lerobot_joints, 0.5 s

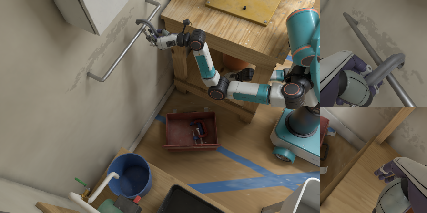R joints 22 1 -33 106 -22 -70 34, 520 -1 294, 0 0 -100, 100 0 0, 93, tips 15 -10 122, 21 103 119, 4 105 123, -13 105 119, -28 101 98. L joints 98 13 -5 91 -7 -79 98, 835 283 994, 94 -32 -12, -32 -95 2, 0, tips 17 -51 117, 25 -55 121, 5 -42 118, -8 -29 68, -17 -31 61. Torso joints 12. Camera 235 950 2009, 32 -31 -89, -85 -52 -12
{"right_j1.pos": 21.7, "right_j2.pos": 0.9, "right_j3.pos": -32.6, "right_j4.pos": 106.4, "right_j5.pos": -22.3, "right_j6.pos": -69.6, "right_j7.pos": 33.8, "right_grip.pos": 100, "right_thumb_x.pos": 14.8, "right_thumb_y.pos": -9.7, "right_thumb_z.pos": 122.0, "right_index_x.pos": 21.3, "right_index_y.pos": 103.4, "right_index_z.pos": 119.1, "right_middle_x.pos": 3.9, "right_middle_y.pos": 105.1, "right_middle_z.pos": 122.9, "right_ring_x.pos": -12.6, "right_ring_y.pos": 105.4, "right_ring_z.pos": 119.5, "right_little_x.pos": -28.4, "right_little_y.pos": 101.5, "right_little_z.pos": 98.4, "left_j1.pos": 98.2, "left_j2.pos": 12.8, "left_j3.pos": -5.4, "left_j4.pos": 90.8, "left_j5.pos": -6.9, "left_j6.pos": -79.2, "left_j7.pos": 97.9, "left_grip.pos": 0, "left_thumb_x.pos": 16.8, "left_thumb_y.pos": -50.7, "left_thumb_z.pos": 117.2, "left_index_x.pos": 25.4, "left_index_y.pos": -55.4, "left_index_z.pos": 121.2, "left_middle_x.pos": 5.2, "left_middle_y.pos": -41.6, "left_middle_z.pos": 118.2, "left_ring_x.pos": -7.7, "left_ring_y.pos": -29.0, "left_ring_z.pos": 68.4, "left_little_x.pos": -17.0, "left_little_y.pos": -30.6, "left_little_z.pos": 61.4, "t1.pos": 12.3}

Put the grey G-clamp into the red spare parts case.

{"right_j1.pos": 21.7, "right_j2.pos": 0.9, "right_j3.pos": -32.6, "right_j4.pos": 106.4, "right_j5.pos": -22.3, "right_j6.pos": -69.6, "right_j7.pos": 33.8, "right_grip.pos": 100, "right_thumb_x.pos": 14.8, "right_thumb_y.pos": -9.7, "right_thumb_z.pos": 122.0, "right_index_x.pos": 21.3, "right_index_y.pos": 103.4, "right_index_z.pos": 119.1, "right_middle_x.pos": 3.9, "right_middle_y.pos": 105.1, "right_middle_z.pos": 122.9, "right_ring_x.pos": -12.6, "right_ring_y.pos": 105.3, "right_ring_z.pos": 119.5, "right_little_x.pos": -28.4, "right_little_y.pos": 101.5, "right_little_z.pos": 98.4, "left_j1.pos": 106.2, "left_j2.pos": 12.8, "left_j3.pos": -5.3, "left_j4.pos": 91.8, "left_j5.pos": -5.1, "left_j6.pos": -95.0, "left_j7.pos": 92.7, "left_grip.pos": 0, "left_thumb_x.pos": 21.9, "left_thumb_y.pos": -82.7, "left_thumb_z.pos": 94.1, "left_index_x.pos": 18.7, "left_index_y.pos": -32.8, "left_index_z.pos": 110.3, "left_middle_x.pos": 4.2, "left_middle_y.pos": -31.1, "left_middle_z.pos": 111.7, "left_ring_x.pos": -8.6, "left_ring_y.pos": -28.8, "left_ring_z.pos": 63.0, "left_little_x.pos": -17.2, "left_little_y.pos": -30.6, "left_little_z.pos": 57.1, "t1.pos": 12.6}
